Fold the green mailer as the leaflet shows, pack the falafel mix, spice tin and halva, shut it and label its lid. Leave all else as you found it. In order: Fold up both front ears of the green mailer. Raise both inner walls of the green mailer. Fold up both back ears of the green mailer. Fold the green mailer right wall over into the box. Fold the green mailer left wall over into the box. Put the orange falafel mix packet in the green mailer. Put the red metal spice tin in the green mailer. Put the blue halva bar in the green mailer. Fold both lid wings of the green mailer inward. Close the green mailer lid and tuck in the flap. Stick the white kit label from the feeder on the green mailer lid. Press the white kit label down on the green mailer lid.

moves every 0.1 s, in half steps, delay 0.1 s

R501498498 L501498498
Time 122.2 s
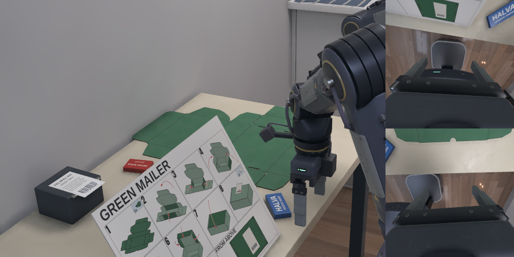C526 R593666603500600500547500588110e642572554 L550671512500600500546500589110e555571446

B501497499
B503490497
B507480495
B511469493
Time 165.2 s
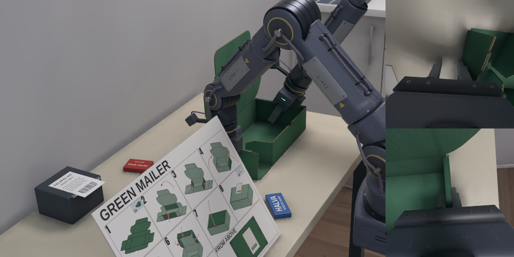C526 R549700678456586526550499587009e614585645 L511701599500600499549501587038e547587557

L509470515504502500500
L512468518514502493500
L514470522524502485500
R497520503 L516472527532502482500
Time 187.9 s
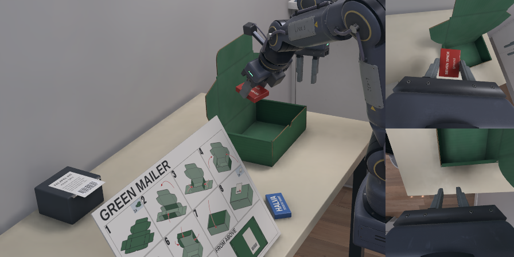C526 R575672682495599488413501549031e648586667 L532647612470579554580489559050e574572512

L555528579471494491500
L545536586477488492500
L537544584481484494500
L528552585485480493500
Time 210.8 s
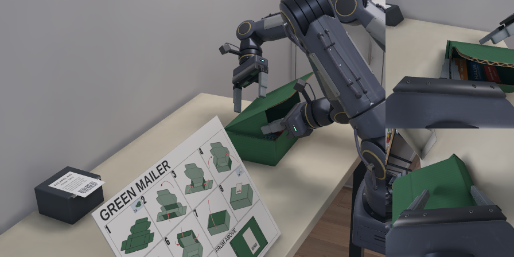C526 R531678655491562422442560555104e602615667 L537679620421544543547497588002e556586567

hold
L501498498501500498500
hold
R501500498
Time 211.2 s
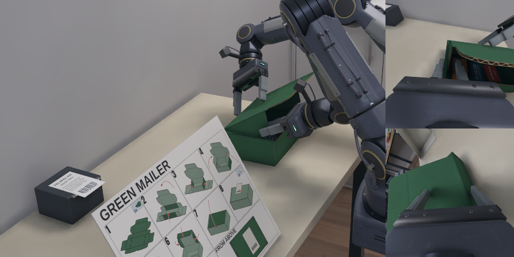C526 R531679655491562422442560555105e602615667 L537679620421544543547496588030e556586567

L515488491499500497500
L545464476498500495500
L561456470495500487500
L551470479491502476500
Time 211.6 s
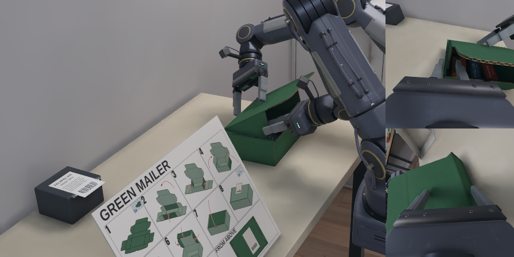C526 R531679655491562422443560555105e602615667 L541676618422546543547496588030e559582563

L535484491489502466500
L528488497488502462500
L529486500490504463500
L529486500490504463500
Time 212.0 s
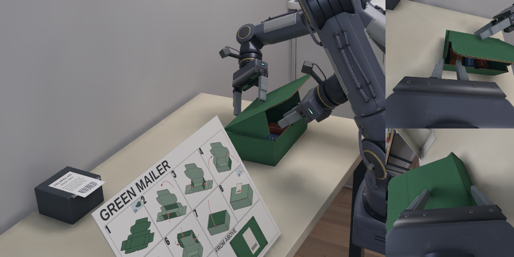C526 R531679655491562422443560555105e602615667 L550671615435565540546492588030e562575546

L528486501488502462470
L528484506488502462500
L527484508489504465500
L526484510489504465500
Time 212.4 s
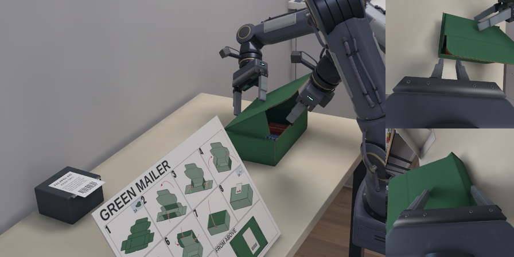C526 R531679655491562422443560555105e602615667 L556668616456583535545487588030e563574535

L526482511488504462500
L525482513488504462500
L523482512488504462500e463518505
L523484512488504462500
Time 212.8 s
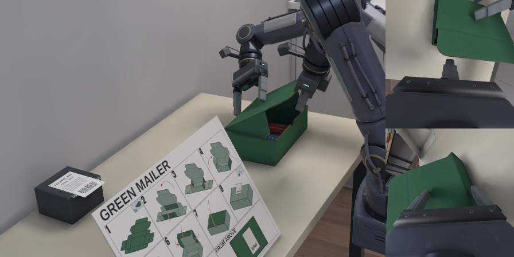C526 R531679655491562422443560555105e602615667 L561664619482594529544481588000e560575532

L522484514490502463500
L523484517489502465500
L521484518489504465500
L518484519488504462500
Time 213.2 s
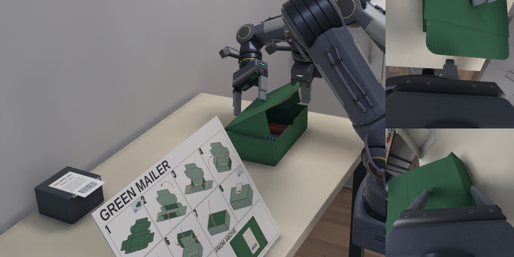C526 R531679655491562422443560555105e602615667 L566661622509597521540477589000e552580536

L515486520488502462500
L514488522489502465500
L515486524489504465500
L513486525490504463500e456552546
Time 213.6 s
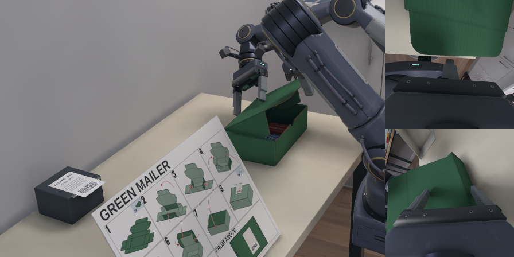C526 R531679655491562422443560555105e602615667 L569658627535593513535474590000e543587543

L511488525490502463500
L511488525488502464500
L512488518491504472500
L507494510496502485500
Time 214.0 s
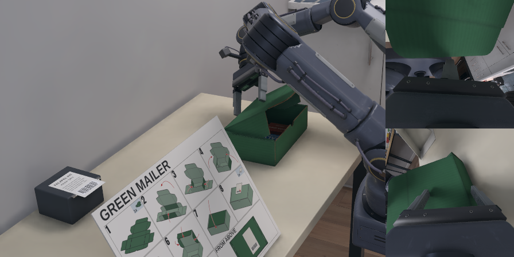C526 R531679655491562422443560555105e602615667 L571655633562578503529473592000e534599554

hold
hold
hold
L490510507502498501500
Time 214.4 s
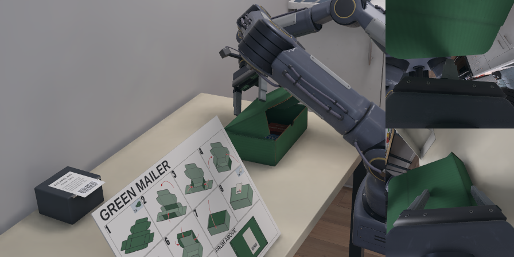C526 R531679655491562422443560555105e602615667 L572654634565576502529473592000e534600555

L481520513502496501500
L482526512503496503500
L491528505505498509500
L493540501510498517500
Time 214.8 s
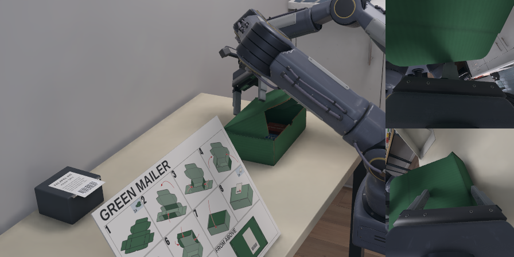C526 R530679655490563423442559556106e602615667 L570659636563577505528472592000e533601556

L490548502512498523500
L488552503513498525500
L487550505513498525500e501494492
L484544506511498520500
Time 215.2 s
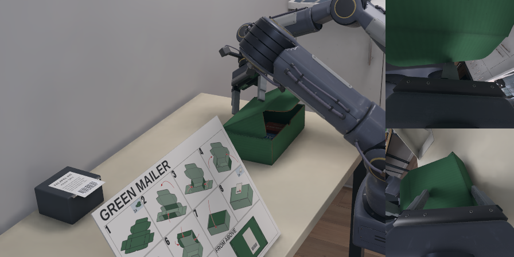C526 R530679656489563423442558557107e602615667 L570667636553584510532469590000e534599554

L482538505509498515500
R510500491 L481536509509498515500
L478534510509498515500
L475530513510498517500
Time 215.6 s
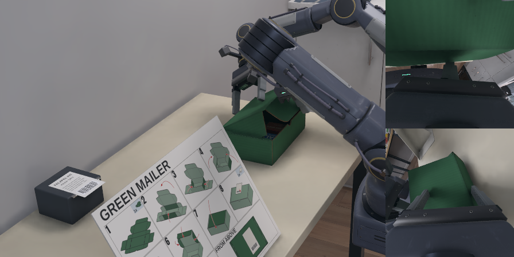C526 R530678656489563423442559556106e602615668 L568676637545588515535468588000e534599554

L472526514512498523500
L469520515515498526500
L469514517515500526500
L469508517516500529500
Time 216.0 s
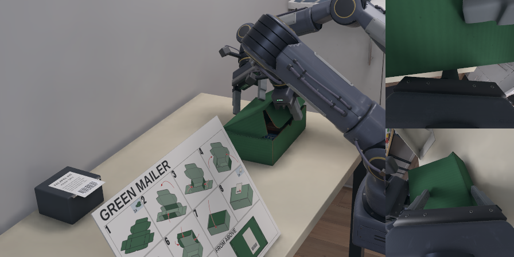C526 R530678656490563423442560556105e602615668 L562682640528593523541466585000e536596555

L469502515516498527500
R508510492503498503500 L479494513512500518500
R510518491507496510500 L488488512
R510524491510494513500 L493488510
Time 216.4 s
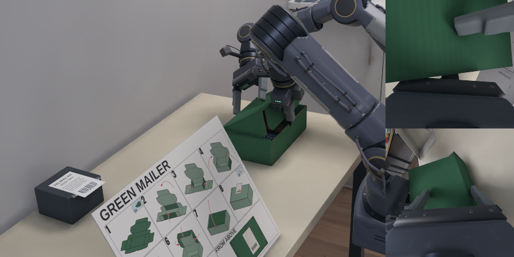C526 R531678655489563423441558556105e603614668 L558683642516594530544466583000e539593554

R510530491510496513500 L498492505
R512534492511498516500 L502494501
R512528492512498516500 L511494494
R512530492514498517500 L523484488
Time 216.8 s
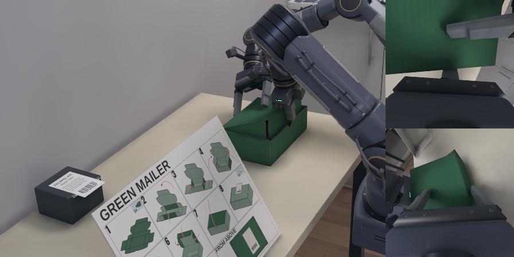C526 R532682655482565426435549558105e606611668 L559682642516594530545466583000e540593555

R510532491514498517500 L535478481
R510528493512498516500 L544470474500500500500
R509522495510498513500 L541466477e516480479
R505518498 L526478485
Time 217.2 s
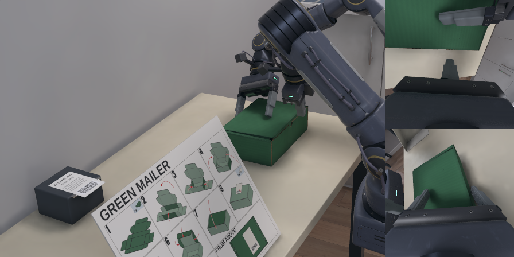C526 R533687654475568431429536561105e610607669 L566677639516594531545465583000e544588552

R503514497 L510492493
R501512498502500501500
hold
hold
